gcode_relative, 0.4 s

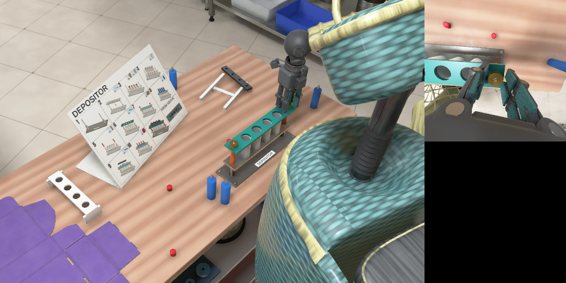R 602 -274 164, 0 0 -100, 11 -99 0, 36. Base. Camera -257 457 1106, 62 -32 -72, -45 -90 2

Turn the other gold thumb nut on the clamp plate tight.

G91 G1 X-0.4 Y0.8 Z-0.6 A0.0 B0.0 C24.5 S36.2
